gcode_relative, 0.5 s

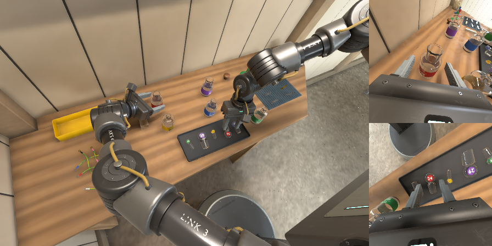R 467 22 916, -20 6 -98, 30 95 0, 43. L 706 249 903, 27 -86 -44, -95 -30 0, 76. Camera 279 413 1525, 39 -32 -86, -46 -88 12

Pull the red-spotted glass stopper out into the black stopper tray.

T1 G91 G1 X-0.2 Y0.3 Z81.1
T2 G91 G1 X-16.8 Y52.0 Z44.8
